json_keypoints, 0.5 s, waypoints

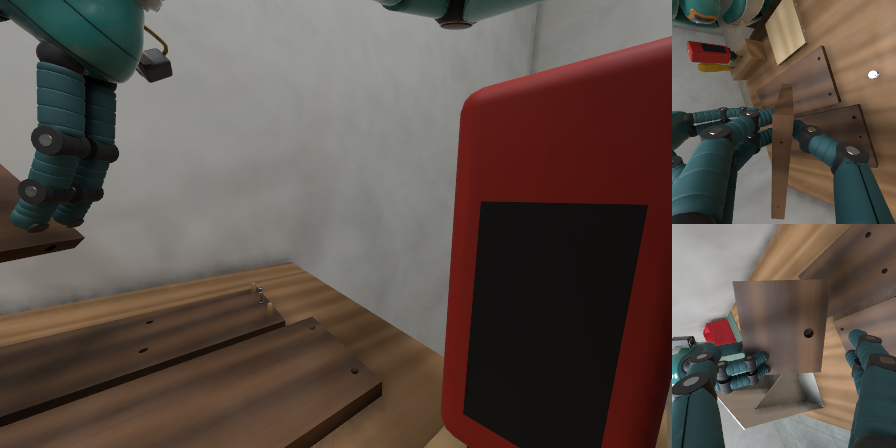R 445 67 238, 35 61 -71, -35 -62 -70, 126, tips 0 -76 145, 12 74 146, -12 74 146. L 444 151 221, -35 -62 -70, 34 61 -71, 9, tips 0 13 144, 12 -13 146, -12 -14 146. Base. Camera 173 -52 198, 82 -56 -14, -57 -83 0
{"right": {"points": [402.7, -5.4, 323.3, 470.9, 112.6, 289.2, 419.1, 22.4, 186.6], "thumb": [0.0, -75.6, 145.5], "index": [11.5, 74.2, 146.4], "middle": [-11.5, 74.0, 146.3]}, "left": {"points": [486.3, 225.6, 305.7, 448.9, 160.2, 211.1, 439.0, 142.3, 231.9], "thumb": [0.0, 12.8, 144.1], "index": [11.5, -13.4, 145.8], "middle": [-11.5, -13.5, 145.9]}, "base": [0.0, 0.0, 0.000]}

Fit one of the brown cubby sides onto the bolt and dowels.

{"right": {"points": [399.5, -10.3, 329.5, 467.6, 107.7, 295.1, 415.7, 17.4, 192.7], "thumb": [0.0, -75.4, 145.6], "index": [11.5, 74.1, 146.5], "middle": [-11.5, 73.9, 146.3]}, "left": {"points": [485.6, 225.5, 306.3, 447.3, 157.8, 214.4, 440.2, 145.5, 228.6], "thumb": [0.0, -19.7, 123.2], "index": [11.5, 12.1, 132.6], "middle": [-11.5, 13.4, 132.1]}, "base": [0.3, 0.6, 0.000]}
